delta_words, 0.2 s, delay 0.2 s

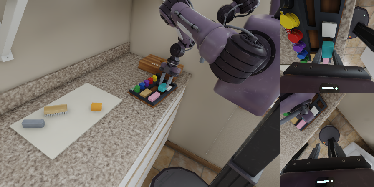R 365 286 725, 0 100 0, 95 0 31, 48. L 208 498 800, -18 96 -23, 79 0 -62, 35. Base. Camera 577, 8 59 81, 99 -13 0

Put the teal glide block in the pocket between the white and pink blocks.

R left 2 near 1 tipaway 0 L down 12 tipaway 0 close 34
